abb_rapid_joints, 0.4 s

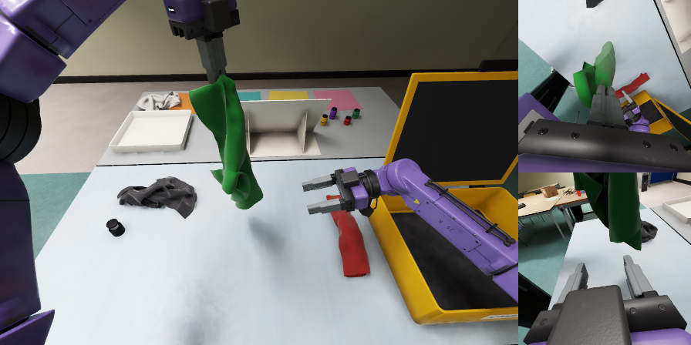R joints 59 48 116 93 -19 -76 -56, 497 -60 269, -19 94 -29, 98 19 0, 60. L joints 129 24 85 61 3 -150 -24, 522 147 546, 0 -8 -100, 78 -62 5, 3. Torso joints 743. Base. Head 9 46. Camera 130 12 720, 69 10 -72, 15 -99 0
T_ROB_R: MoveAbsJ [59.3,48.4,116.4,93.0,-19.0,-75.8,-56.2], vmax, fine, tool0;
T_ROB_R: g_MoveTo 60.3;
T_ROB_L: MoveAbsJ [129.4,24.4,84.9,61.0,2.8,-149.8,-24.0], vmax, fine, tool0;
T_ROB_L: g_MoveTo 2.7;
Set_torso [743.1];
Set_base [0.0,0.0,0.0];
Set_head [8.6,45.8];

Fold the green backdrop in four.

T_ROB_R: MoveAbsJ [57.4,49.0,117.0,93.3,-17.0,-76.6,-58.4], vmax, fine, tool0;
T_ROB_L: MoveAbsJ [133.6,22.1,77.9,60.6,5.5,-150.2,-34.2], vmax, fine, tool0;
T_ROB_L: g_MoveTo 2.2;
